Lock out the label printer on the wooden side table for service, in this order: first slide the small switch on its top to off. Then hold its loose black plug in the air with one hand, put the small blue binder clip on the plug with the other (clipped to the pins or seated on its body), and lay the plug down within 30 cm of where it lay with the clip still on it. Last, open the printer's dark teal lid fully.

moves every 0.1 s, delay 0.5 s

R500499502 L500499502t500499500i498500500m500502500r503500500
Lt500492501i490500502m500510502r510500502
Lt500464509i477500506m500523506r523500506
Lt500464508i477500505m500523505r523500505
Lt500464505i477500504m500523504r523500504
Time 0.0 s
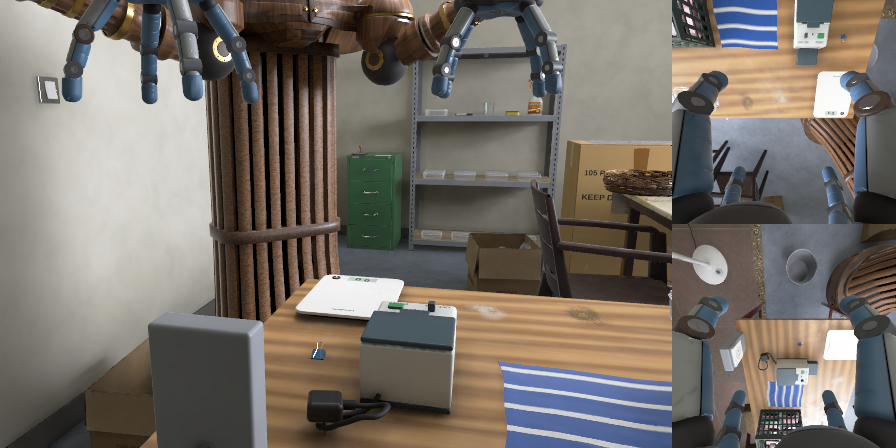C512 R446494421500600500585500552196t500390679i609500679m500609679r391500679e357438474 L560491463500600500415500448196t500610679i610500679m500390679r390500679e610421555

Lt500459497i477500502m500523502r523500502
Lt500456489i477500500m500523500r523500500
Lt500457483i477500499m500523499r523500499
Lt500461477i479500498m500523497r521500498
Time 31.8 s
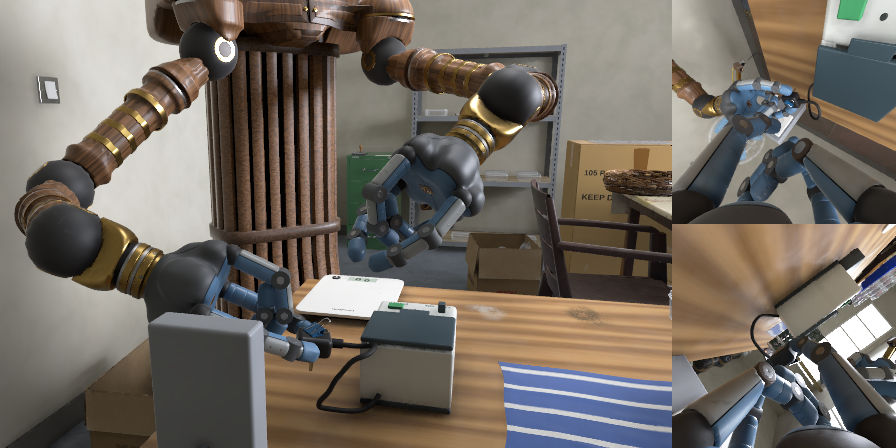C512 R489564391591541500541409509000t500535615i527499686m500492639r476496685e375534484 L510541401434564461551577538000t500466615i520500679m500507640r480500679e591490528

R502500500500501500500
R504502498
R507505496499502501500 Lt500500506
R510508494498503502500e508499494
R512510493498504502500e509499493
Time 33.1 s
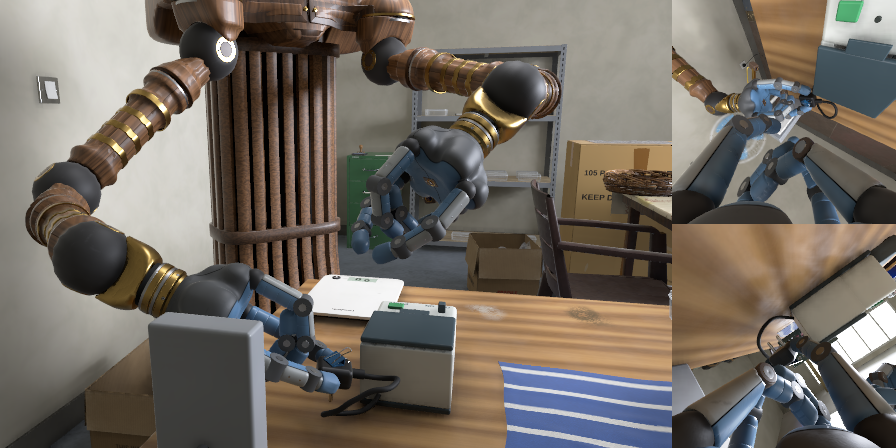C512 R495572385590543492544410508000t500535615i527499686m500492639r476496685e379535481 L510540401433564461551577538000t500465615i520500679m500508639r480500679e592489528

hold
hold
R500498501 Lt500500507
hold
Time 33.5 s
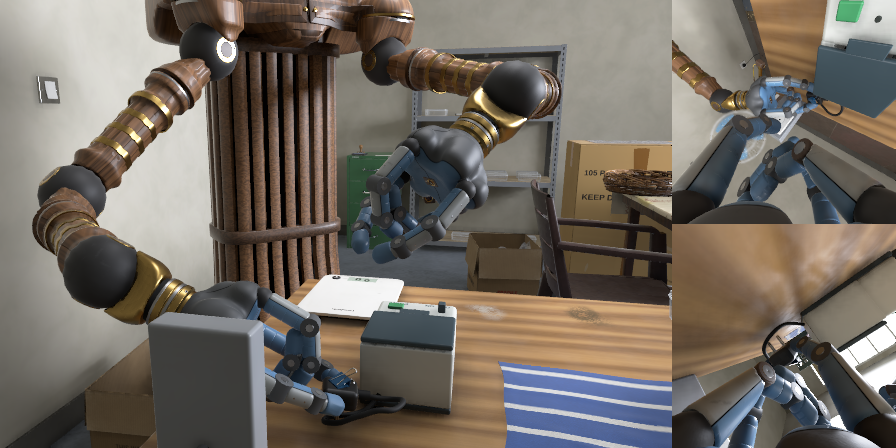C512 R496577384589545490546411507000t500535615i527499686m500492639r476496685e381536481 L510540401433564461551577538000t500465615i520500679m500507639r480500679e592489528

hold
hold
R498499502
R496500502 Lt500501506
R494501502
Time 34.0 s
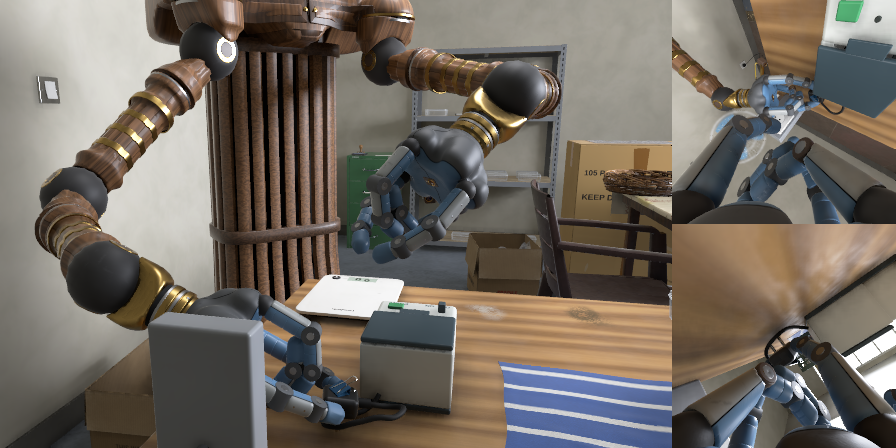C512 R496578383588546489546412507000t500535615i527500686m500492639r476496685e382537482 L511540401433564461551577538000t500465615i520500679m500508639r480500679e592489528

R493501503
R495501503
R497502502 Lt500500507
R498501501
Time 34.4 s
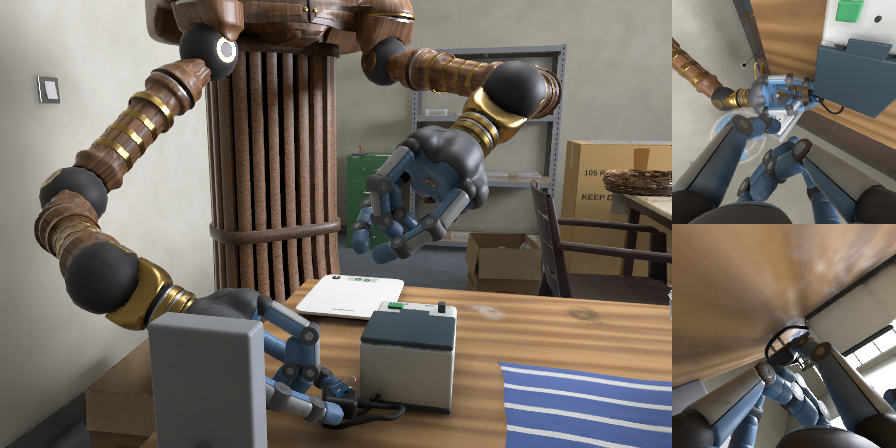C512 R496579383588546489546412507000t500535615i527500686m500492639r476496685e382537482 L511540401433564461551577538000t500465615i520500679m500507639r480500679e592489528

R498500501 Lm500509487
R498499501
R498499501 Lt500500506
hold
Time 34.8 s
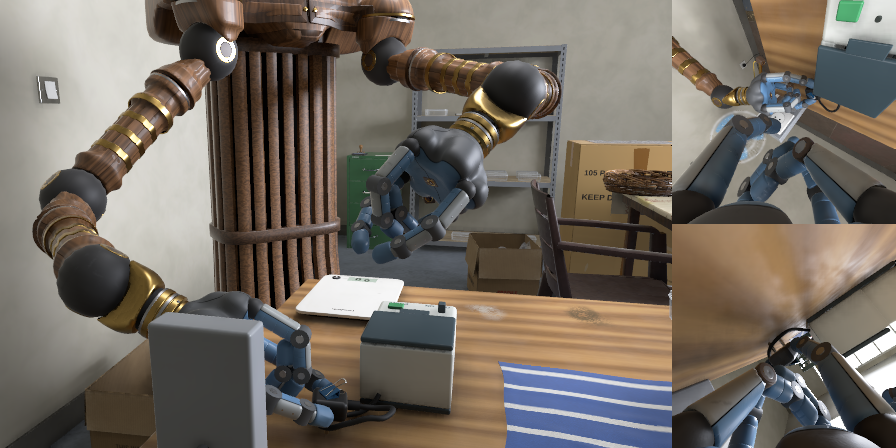C512 R493580384588545489546412507000t500535615i527500686m500492639r476497685e381538483 L510540401433564461551577538000t500466615i520500679m500508639r480500679e592489528

hold
hold
Ri510499500r490502500
Rr490503500
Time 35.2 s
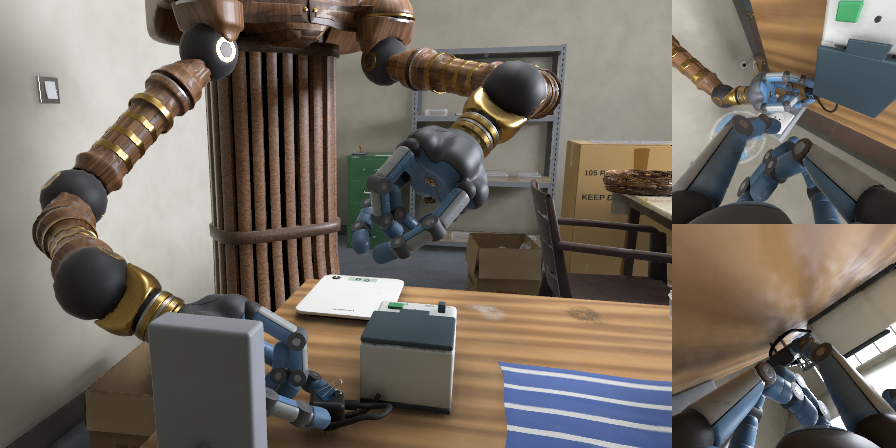C512 R492580384588545489546412507000t500535615i527501686m500492639r476497685e381538484 L511540401433564461551577538000t500465615i520500679m500508639r480500679e592489528

Ri510498500r490503500 Lt500500507
Ri509499499r490501499
hold
Ri503500498r497500498
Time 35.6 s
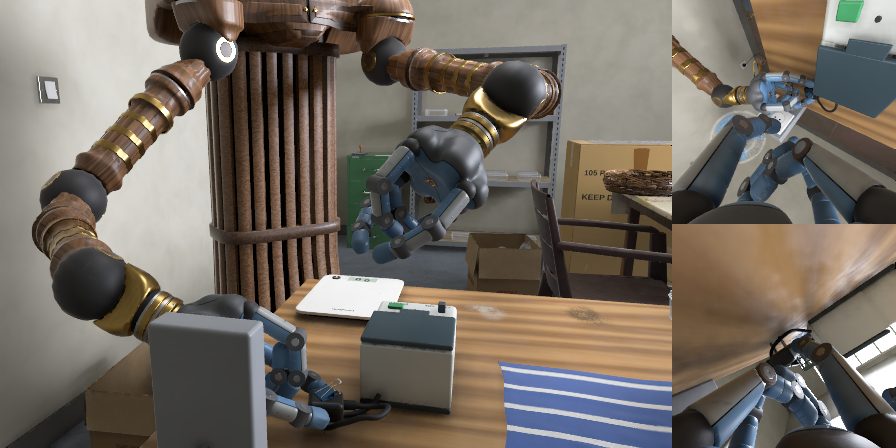C512 R492580384588545489546412507000t500535615i527501686m500492639r475497685e381538484 L510540401433564461551577538000t500465615i520500679m500508639r480500679e592489528

R500499502i499500497r501500497 Lt500501506
Ri498500497m500491487r503500497
Ri497500497r503500497
R500498501i497500497 Lt500500507
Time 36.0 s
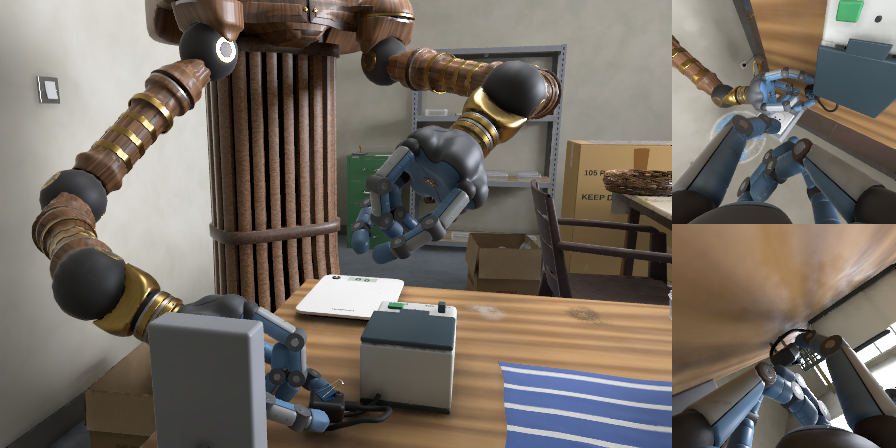C512 R492580384588545489546412507000t500535615i538500685m500492639r464500684e381538484 L510540401433564461551577538000t500465615i520500679m500507639r480500679e592489528

hold
hold
Li510500500r490500500
hold
Lt500500506i510500499r490500499
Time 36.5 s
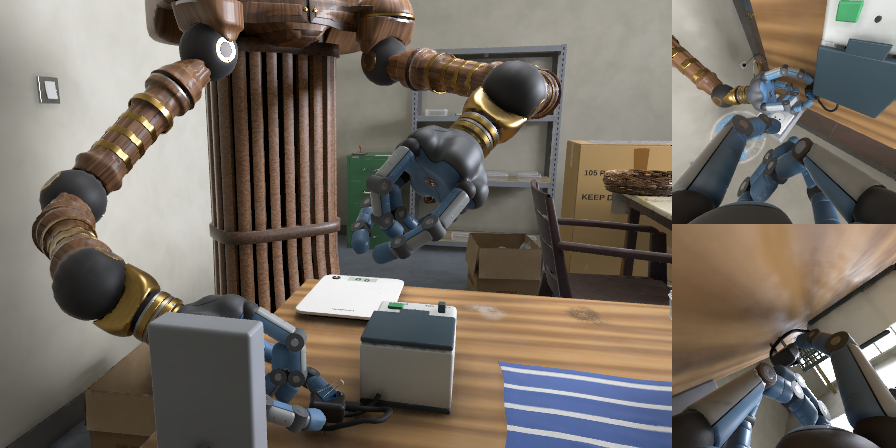C512 R492581384588545489546412507000t500535615i537500681m500492639r465500680e380538484 L510540401433564461551577538000t500466615i520500679m500508639r480500679e592489528

Li511500500r489500500
Li513500501r487500501
Lt500500507i515500502r485500502
Li516500502r484500502
Li516500501r484500501
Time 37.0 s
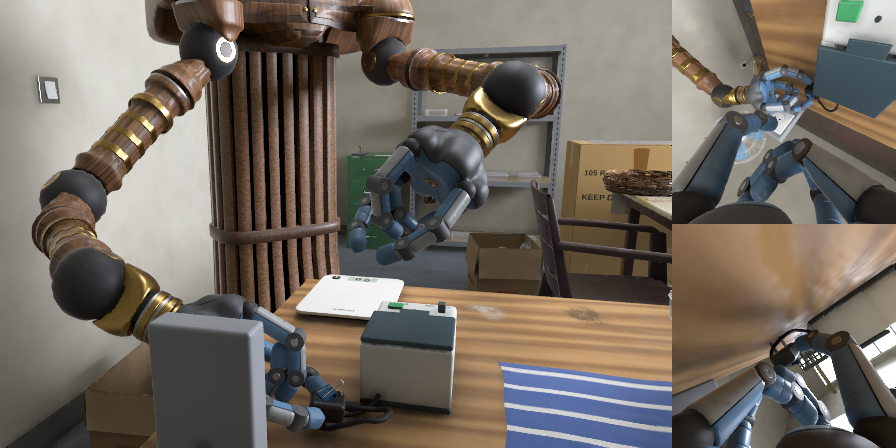C512 R492580384588545489546412507000t500535615i535500679m500492639r466500679e380538484 L510540401433564461551577538000t500465615i528500678m500508639r472500679e592489528

Li516500501r484500501
Li516500500r484500500
Li516500499r484500499
Li515500498r485500498
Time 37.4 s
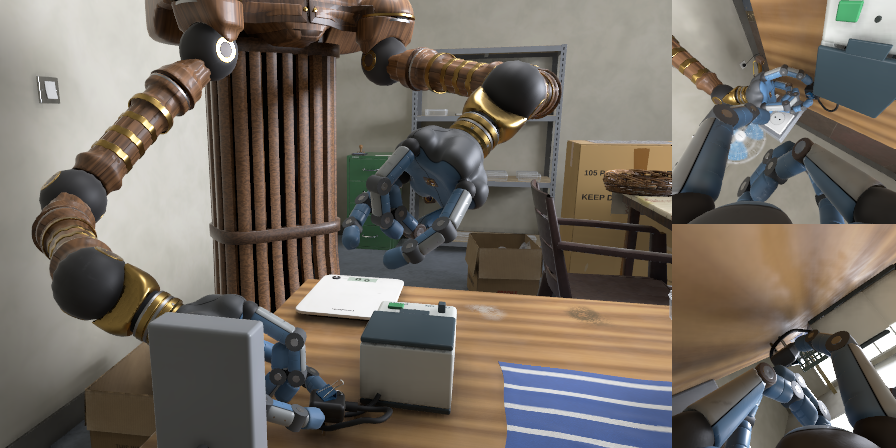C512 R492580384588545489546412507000t500535615i535500679m500492639r466500679e380538484 L510540401433564461551577538000t500465615i543500679m500508639r457500680e592489528

Rm500494491 L501499502t500501503i509500499m500506491r492500499
R497495502e499495497 L502500503500498500500i507500499r493500499
R494492503 L503501505500496499500t500501505
R491489503t500499504m500494491 L505502509501493498500i503500500
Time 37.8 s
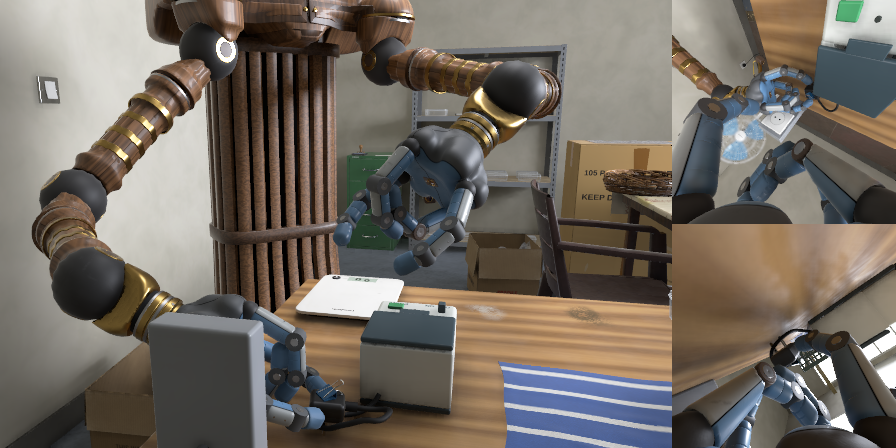C512 R492580384588545489546412507000t500535615i535500679m500492639r466500679e380538484 L510540401433564461551577538000t500465615i563500680m500508639r437500681e592489528

R489487504 L508505513502489498500t500500506r498500500
R485482506 L510507516502486497500t500500507e520480511
R482478509t500499505 L511509518502484496500e519471510
R478475512t500499506 L511509519503484497500e514467507
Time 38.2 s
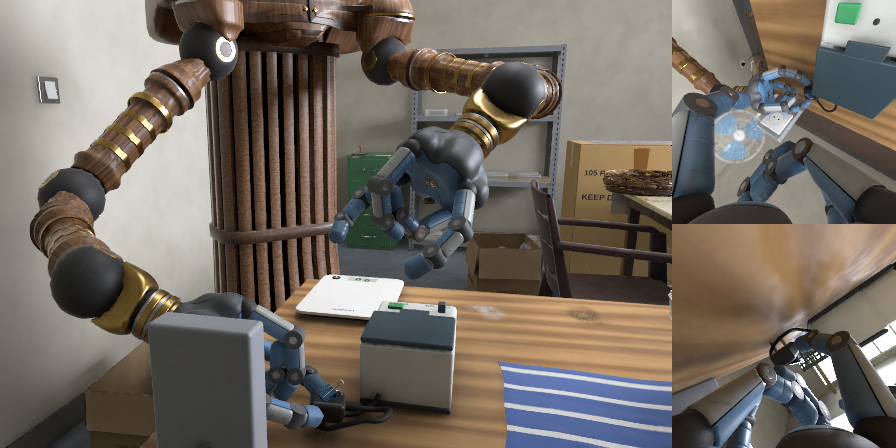C512 R491579384588546489546412507000t500535615i535500679m500493640r466500679e380537484 L511540402434564460551577540000t500466615i575500679m500508639r425500679e592489529

R476473514 L511510519503484497500e509474505
R476473516t500500507 L511510518503484497500e507485505
R476474518 L511510518503484497500t500501507e505492504
R478480521 L511510517503483496500
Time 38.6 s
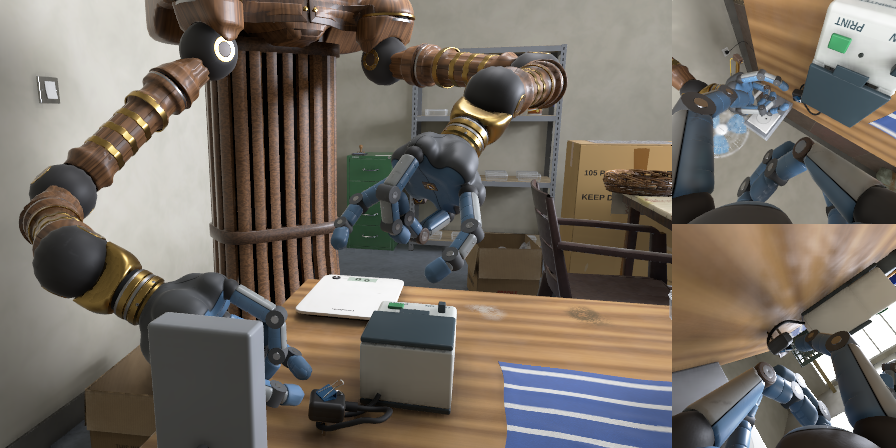C512 R485573385588546488547412507000t500535614i535500679m500492639r466500679e375536486 L515543407445568451546574550000t500465615i577500679m500508639r423500679e600483533

R480487525t500499504e482500519 L510509516503483496500
R485496523m500494491 L509514513503484497500
R491498516 L507518508502487497500t500501507e494511495
R497499509t500499505 L504519502501491498500
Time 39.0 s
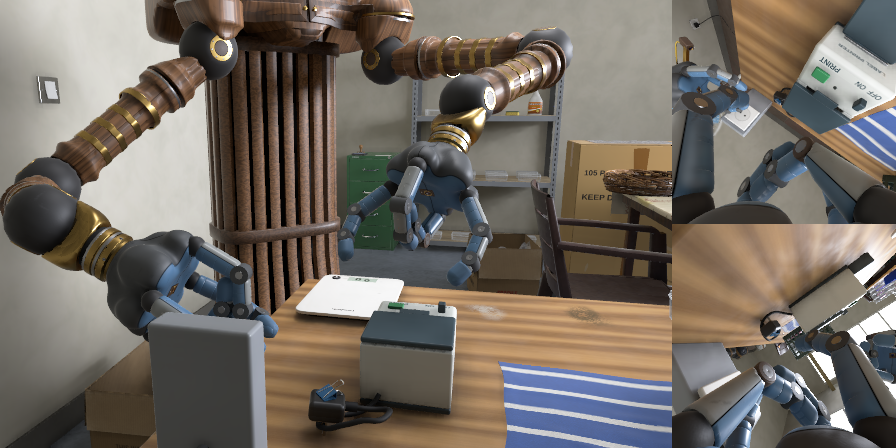C512 R475562391588546488547412507000t500535615i535500679m500492639r466500679e365533492 L520548414461572442535570563000t500465614i577500679m500508638r423500679e606471537

Rt500499506 L501519497501495499500
L499517495t500501506
Rt500500507 L498515495t500501507
L499513495
